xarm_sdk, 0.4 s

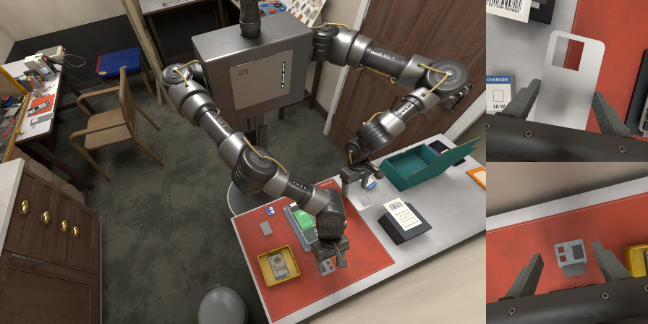R 668 16 76, 39 0 -92, 1 -100 0, 72. L 470 246 104, 32 0 -95, 1 -100 0, 75. Base. Camera 744 -252 940, -57 13 -81, 35 93 -9
right.set_servo_cartesian([667.9, 16.3, 76.3, 180.0, -22.7, 0.6])
right.set_gripper_position(556)
left.set_servo_cartesian([470.0, 245.9, 104.0, -180.0, -18.5, 0.6])
left.set_gripper_position(581)
base.move(0.0, 0.0, 0.0)

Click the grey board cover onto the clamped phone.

right.set_servo_cartesian([667.5, 16.4, 58.1, 180.0, -22.8, 0.5])
left.set_servo_cartesian([469.9, 245.8, 104.1, -180.0, -18.5, 0.6])
left.set_gripper_position(495)
